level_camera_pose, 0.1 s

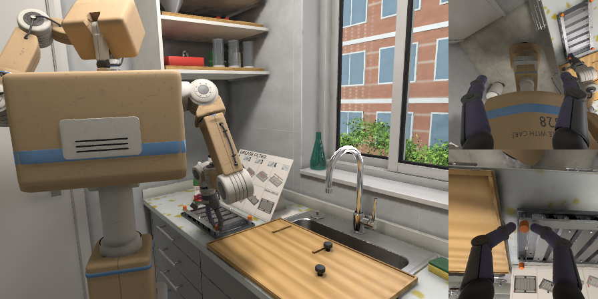R -49 503 1125, 17 98 11, -56 0 83, 24, tips 0 -21 146, 0 20 146. L -414 48 1150, 0 100 0, 98 0 20, 126, tips 0 75 146, 0 -74 147. Base. Camera 552, -1 17 99, 100 4 0
R488626531517598511444500583024t500500500i500500500 L397512538500600500598500520126t500500500i500500500 B500500500

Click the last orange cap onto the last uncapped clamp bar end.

R487622532517598511444500583026i500501500
